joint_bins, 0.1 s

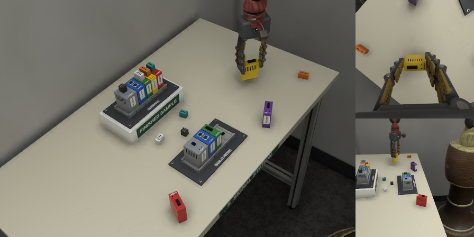R joints 10 25 28 85 0 41 35, 635 -108 978, 0 0 -100, 70 71 0, 55. Torso joints 305. Camera 245 895 1842, 40 -57 -72, -86 -50 -8

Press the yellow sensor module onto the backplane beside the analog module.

123 127 128 129 128 129 106 87 128
